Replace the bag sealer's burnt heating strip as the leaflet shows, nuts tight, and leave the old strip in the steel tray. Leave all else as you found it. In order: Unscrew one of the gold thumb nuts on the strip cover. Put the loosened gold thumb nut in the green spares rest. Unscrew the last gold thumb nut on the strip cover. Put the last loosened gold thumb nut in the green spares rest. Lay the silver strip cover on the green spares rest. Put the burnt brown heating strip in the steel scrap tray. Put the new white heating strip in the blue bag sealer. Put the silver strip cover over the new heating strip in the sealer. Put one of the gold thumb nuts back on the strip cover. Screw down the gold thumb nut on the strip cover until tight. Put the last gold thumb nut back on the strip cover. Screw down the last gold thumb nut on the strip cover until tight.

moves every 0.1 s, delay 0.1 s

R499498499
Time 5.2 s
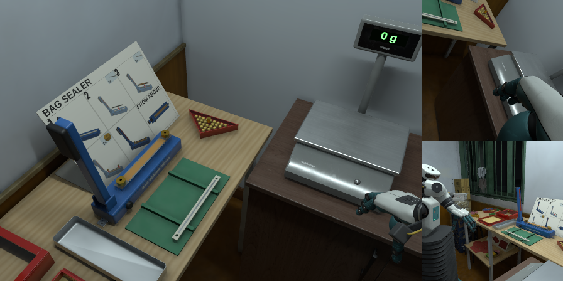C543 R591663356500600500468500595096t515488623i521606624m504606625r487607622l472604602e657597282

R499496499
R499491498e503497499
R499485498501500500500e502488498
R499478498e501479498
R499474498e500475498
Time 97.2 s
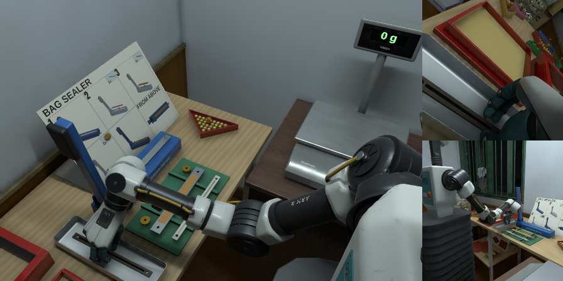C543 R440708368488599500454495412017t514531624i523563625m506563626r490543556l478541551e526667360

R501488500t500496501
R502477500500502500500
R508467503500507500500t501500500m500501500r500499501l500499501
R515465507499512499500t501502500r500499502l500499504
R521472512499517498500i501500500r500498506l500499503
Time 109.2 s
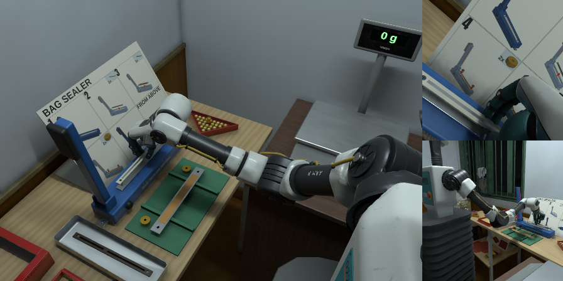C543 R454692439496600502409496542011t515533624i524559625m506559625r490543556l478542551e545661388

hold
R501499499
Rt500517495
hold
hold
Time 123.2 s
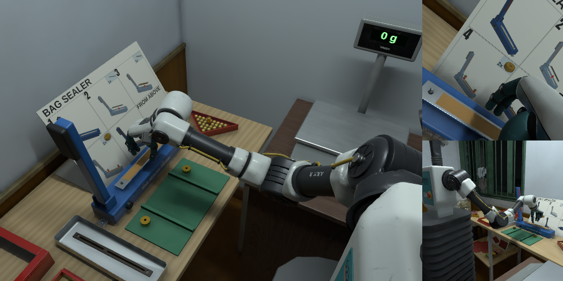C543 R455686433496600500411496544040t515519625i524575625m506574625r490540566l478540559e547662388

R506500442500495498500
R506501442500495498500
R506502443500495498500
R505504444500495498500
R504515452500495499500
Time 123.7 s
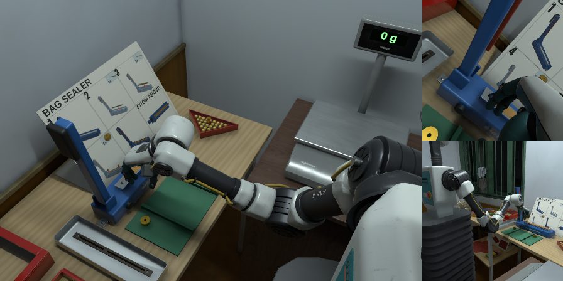C543 R458686405498600500407499537040t515519625i524575625m506574625r490540566l479539560e549672373

R504525463500496499500
R503528478
R501522490
R500513498
hold
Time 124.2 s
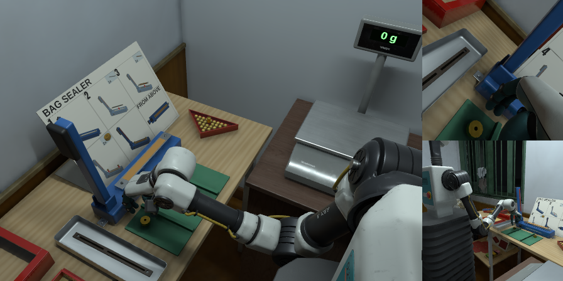C543 R459698392500600500406500533040t515519625i524575625m506574625r490540566l479539560e551678357

hold
hold
R500505498t500501500i500499500
R500511498t500506499i500497499m500497499r500500499l500500499
R501516499t500501500i500499500m500499500r500501500
R500515499i500499500m500499500
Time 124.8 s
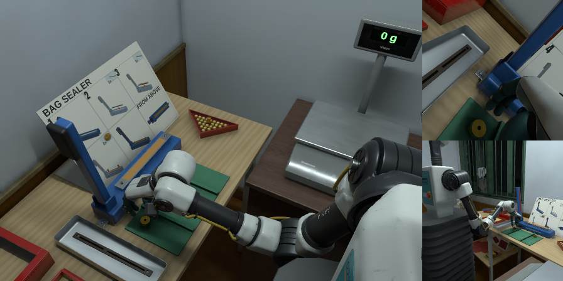C543 R459701392500600500406500533038t515521624i524573625m506574625r490540566l479539560e552679356

R500515499r500500501
R500512499l500500501
R501507499
hold
R500498499500500500500
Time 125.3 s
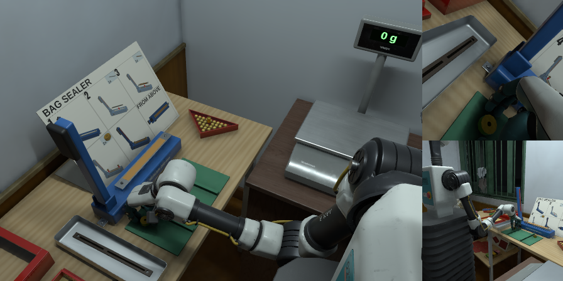C543 R459708392500600500406500533037t515521625i524573625m506573625r490540566l479539560e554679355

hold
hold
hold
Rt500505500i500495500m500495500
hold
Rt500505500i500495500m500495500
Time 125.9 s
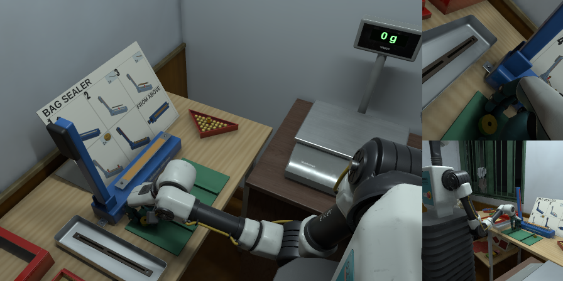C543 R459708392500600500406500533035t515522625i524571625m506571625r490540566l479539560e553679355

Rt500505500i500495500m500495500
Rt500505500i500495500m500495500
Rt500505500i500495500m500495500
Rt500500499i499500500m500495500
Rt500502500i500499500m500499500
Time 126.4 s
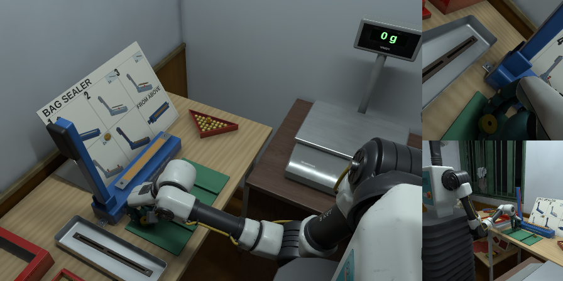C543 R459707392500600500406500533021t515528625i524564626m506563625r490540566l479539560e553679355

Rt500509498i499496499m500498499r500500499l500500499
Rt501516496i499493498m500496498r500500497l501500497
Rt501514496i499493498
Ri499492498m500494498r500500497l501501497
Rr500500497l501500497
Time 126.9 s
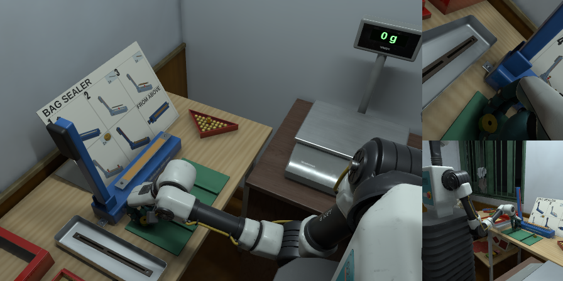C543 R459707392500600500406500533018t515530624i524564626m506562625r490540564l479539558e553679355

Rt501513497r500500497l500500498
Rm499494497r500500497l500500498
hold
R500494499t502514496r500501497l500501498
R500487499
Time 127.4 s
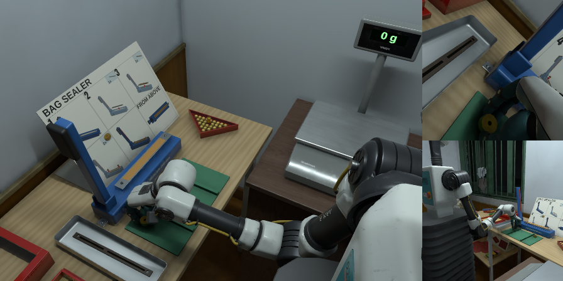C543 R459707392500600500406500533018t515530625i524564626m506562625r490540559l479539554e553679355

R499475502500499500500
R498465506500497500500r499501498l500501499
R494460514500493500500t502515495i499491497
R490465524500488500500r500501499l500501499
R484471534500485500500t502516495i499490497m500494498r500502499l500501499
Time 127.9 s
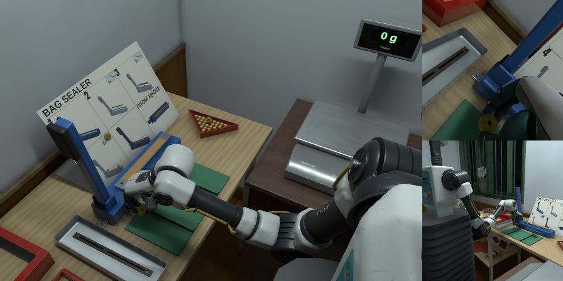C543 R458696395500600500404500529018t515530624i524564626m506562625r490541557l478541552e550677361

R479478539500484500500t502517495
R473484536500487500500t502518495i498490497m500493497
R469491528500493500500
R471499518500497500500
R481506509
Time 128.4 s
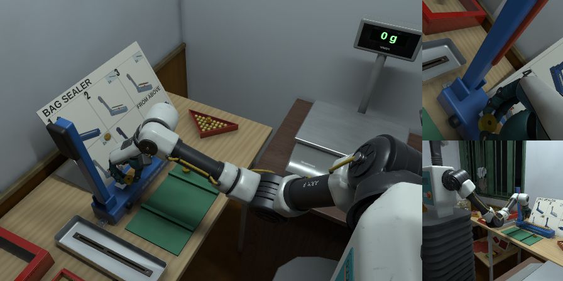C543 R447687412501600500400501507017t515530624i524564626m506561625r490543556l478542551e538665379

R492508503
hold
hold
hold
R500499498
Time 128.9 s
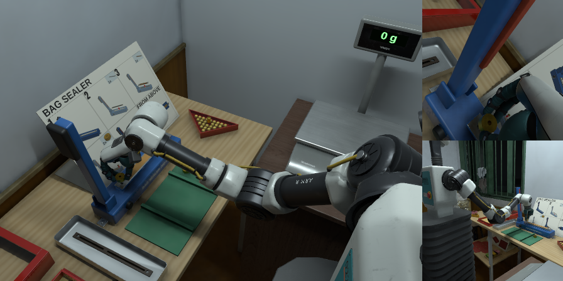C543 R441689415500600500400500506017t515530624i524564626m506561625r490543556l478542551e532662378

hold
R500501499
R500503499
R500505499
R500505498501501500500
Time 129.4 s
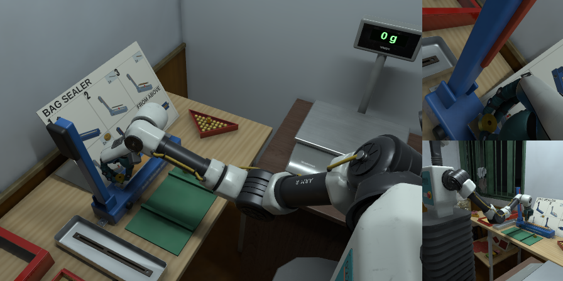C543 R441691415500600500400500506017t515530624i524564626m506561625r490543556l478542551e532662378

R501502499501508500500
R500500499500515501500
R500499499500519501500
R500499499500519500500
R500499499501512500500
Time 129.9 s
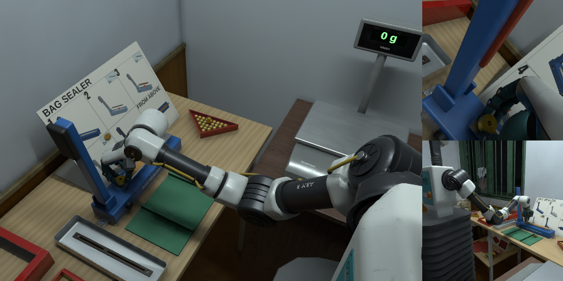C543 R441692415500600500403500522017t515530625i524563625m506561624r490543556l478542551e533664375

hold
R500499499500501500500
hold
Rt504518494i498490497m500495498
Rt502509498i499495499m500497499
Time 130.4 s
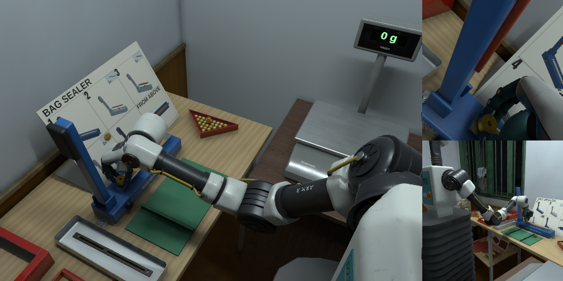C543 R441692415500600500406500533017t514530625i524563625m506561624r490543556l478542551e532665372

Rt499500500i501500500m500499500
Rt500498500i500502500m500502500
Rt500497500i500504500m500504500
Rt500494500i499508500m500508500r500499502l500499501
Rt501495500i500505500r500497503l501497503
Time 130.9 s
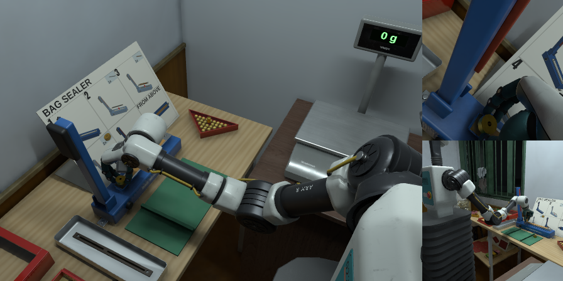C543 R441692415500600500406500533023t514526625i524565626m506563625r490543556l478542551e532665372

Rt501498500r500499505l500499504
Rm500502501r500499503l500499503
Rr500500502l500501504
Ri499500500r500500502
Rr500500502
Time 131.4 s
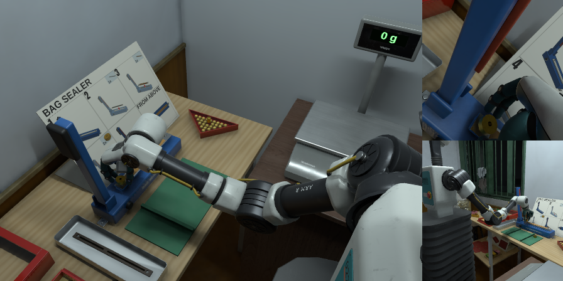C543 R441692415500600500406500533033t515523625i524570626m506570625r490541561l478540556e532665372

Rr500500502l500500501
R500498505r500500502
R497498516r500500502
R494497514r500500502l501499501
R492498498
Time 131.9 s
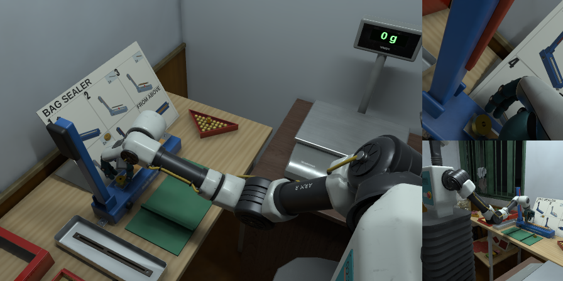C543 R440692419500600500406500533033t515523625i523570626m506570626r490541564l478540558e531664374

R491498480r500499501
R491498473l500499501
R499498473t506503500
R512498478t509508499
R521499492t505507499
